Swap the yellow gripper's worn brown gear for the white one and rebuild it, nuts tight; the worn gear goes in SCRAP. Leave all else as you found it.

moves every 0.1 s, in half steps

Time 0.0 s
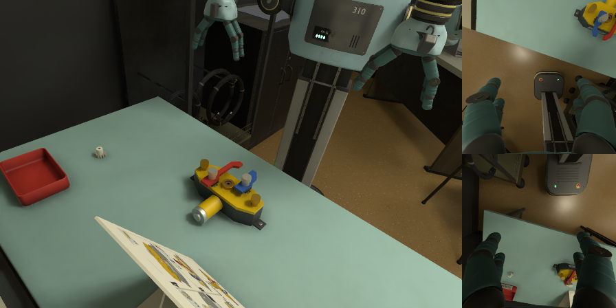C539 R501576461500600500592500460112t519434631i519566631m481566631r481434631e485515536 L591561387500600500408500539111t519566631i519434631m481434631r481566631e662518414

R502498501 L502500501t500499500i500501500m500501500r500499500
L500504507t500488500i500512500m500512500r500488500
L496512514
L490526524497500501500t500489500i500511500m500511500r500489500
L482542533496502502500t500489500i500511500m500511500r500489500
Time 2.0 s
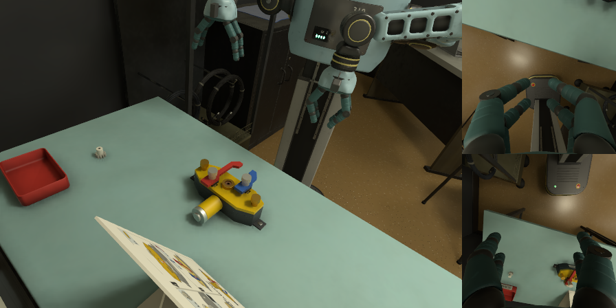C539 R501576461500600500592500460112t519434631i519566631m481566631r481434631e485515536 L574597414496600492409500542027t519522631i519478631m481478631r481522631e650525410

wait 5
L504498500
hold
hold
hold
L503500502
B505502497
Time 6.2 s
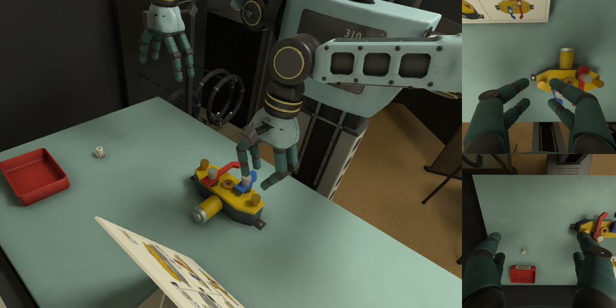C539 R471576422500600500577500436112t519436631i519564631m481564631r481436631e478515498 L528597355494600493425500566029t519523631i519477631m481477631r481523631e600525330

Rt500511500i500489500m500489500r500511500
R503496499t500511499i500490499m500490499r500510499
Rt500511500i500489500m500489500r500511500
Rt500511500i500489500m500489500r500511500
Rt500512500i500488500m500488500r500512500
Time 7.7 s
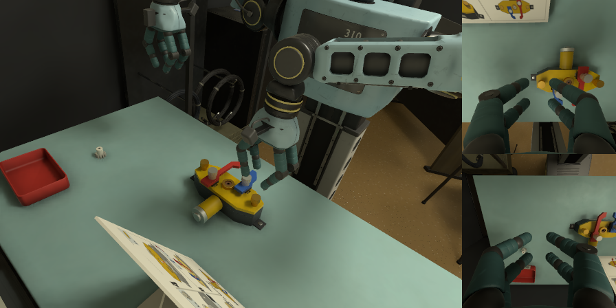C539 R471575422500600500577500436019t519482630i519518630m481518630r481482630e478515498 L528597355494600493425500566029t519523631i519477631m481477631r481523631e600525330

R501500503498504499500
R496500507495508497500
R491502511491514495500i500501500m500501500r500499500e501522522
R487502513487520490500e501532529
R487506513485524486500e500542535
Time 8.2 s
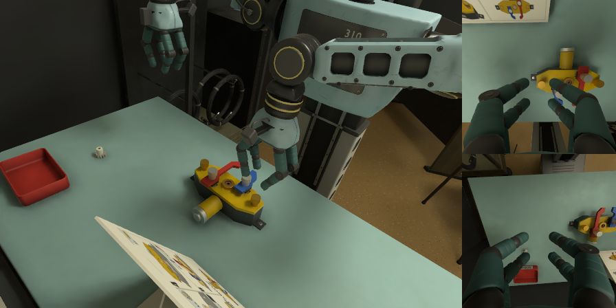C539 R470575423504600495572494430030t519477631i519523631m481523631r481477631e478519502 L528597355494600493425500566029t519523631i519477631m481477631r481523631e600525330

R490512508481526481500e497556536
R494518501479526477500e493570534
R504522490476526474500e490580524
R515526476477522469500e483592513
R528528459478514467500e473600498
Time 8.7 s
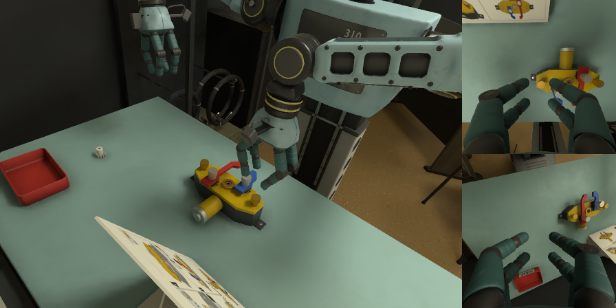C539 R469579422519595477554470421030t519477631i519523631m481523631r481477631e477534509 L528597355494600493425500566029t519523631i519477631m481477631r481523631e600525330

R544528440479506466500
R562522423483498466500e459596449 Le500500500
R578518412488490469500e452580426
R591510406493482477500e452564407
R602506408501476484500e452532391
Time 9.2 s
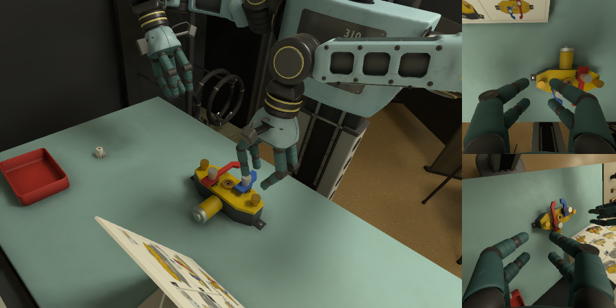C539 R482584405542585468545450426030t519477631i519523631m481523631r481477631e468553497 L527597355494600493425500566029t519523631i519477631m481477631r481523631e600525330

R605504414506472494500e457508379
R602506427511472505500e465478375
R594508443517472515500e473458380
R580512458519476523500e485440387 Le501502498
R560516471521480531500e495424401
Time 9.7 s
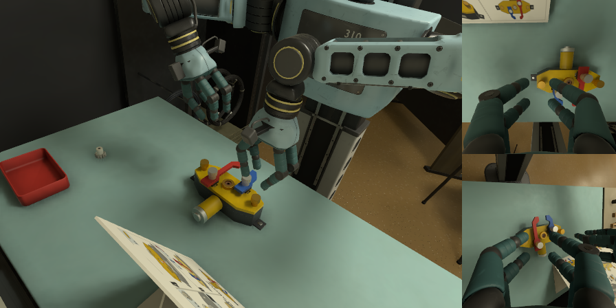C539 R502586391545588484560457432030t519477631i519523631m481523631r481477631e461549471 L528597355494600493425500566029t519523631i519477631m481477631r481523631e600525330

R538520484520484536500e506420410
R519520493519490538500e515416427
R504516498517494537500e520422437
R492512502516498536500e522428453
R485508502513500532500e521436466
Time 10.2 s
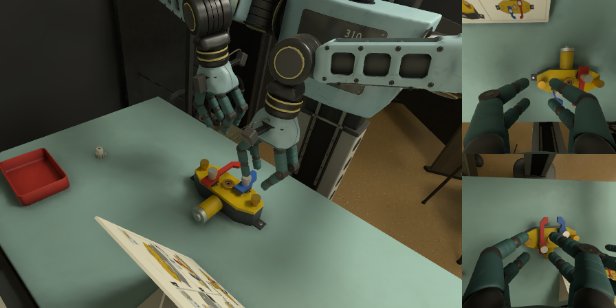C539 R507591388518598502574488434030t519477631i519523631m481523631r481477631e463532456 L528597355494600493425500566029t519523631i519477631m481477631r481523631e600525330

R483506504509502524500e520450475
R487502502506500518500
R493502503
R499500502501500506500
hold
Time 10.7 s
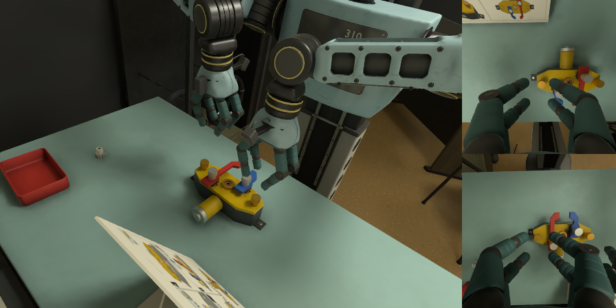C539 R504592389506600507575500434030t519477631i519523631m481523631r481477631e466525452 L528597355494600493425500566029t519523631i519477631m481477631r481523631e600525330

hold
R502504501t500502500i500499500m500499500r500501500 L502502501t500499500i500501500m500501500r500499500
R499530502t500503499i500495499m500495499r500505499 L498522503t500497499i500505499m500504499r500496499
R494564501t500509497i500487496m500487496r500513496 L494546506t500490497i500514496m500514496r500486496
R494592501t500501500i500499500m500499500r500501500 L491568506t500496499i500506499m500506499r500494499
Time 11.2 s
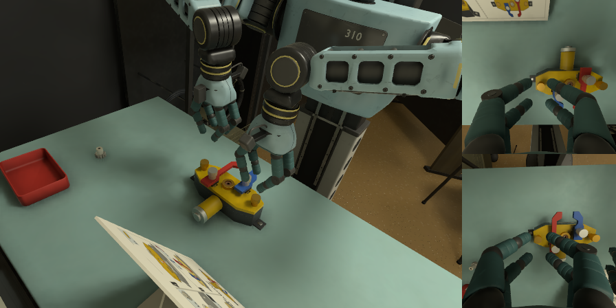C539 R503598388506600507575500434017t519483630i519516629m481516629r481484629e465527452 L527601356494600493425500566016t519517629i519485629m481485629r481516629e598526330

R494604501t500498501 L494578506t500502501i500497501m500497501r500503501
R498594503 L498574503r500507502
R501576503 L501566503
R503552502 L503550502
R503534502t500505500i500496500m500496500r500504500 L503534502t500495500i500504500m500504500r500496500
